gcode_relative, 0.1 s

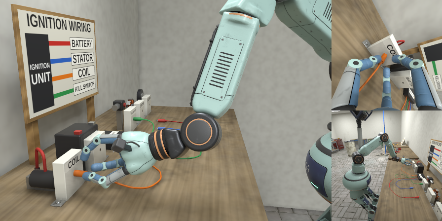R 614 293 61, 94 0 -35, 18 -86 47, 29, tips 0 -23 147, 19 11 147, -20 11 146. Base. Camera 363 813 317, 16 -96 -23, -99 -17 0

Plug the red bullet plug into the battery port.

G91 G1 X-8.6 Y-16.5 Z7.4 A-0.2 B0.6 C0.1 S29.1
